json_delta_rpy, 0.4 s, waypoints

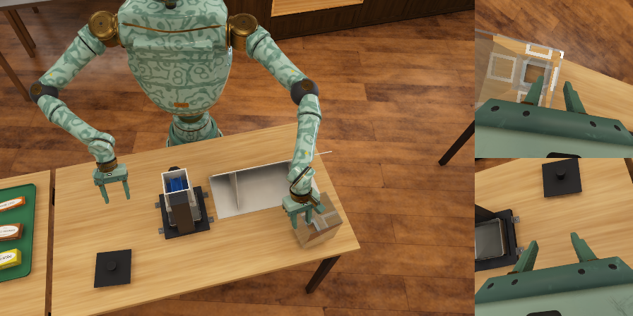R 528 -201 915, 52 14 -84, 26 -97 0, 65. L 630 451 973, 31 13 -94, 39 -92 0, 40. Base. Camera 1125 244 2109, -55 -1 -84, -3 100 1

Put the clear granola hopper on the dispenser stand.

{"right": {"position": {"x": -0.1, "y": -0.1, "z": -0.1}, "rotation": {"roll": 0.0, "pitch": -0.1, "yaw": 0.0}}, "left": {"position": {"x": 0.6, "y": 0.3, "z": -0.3}, "grip": 0.00}, "base": {"forward": 0.1, "left": 0.1, "turn_left": 0.0}}
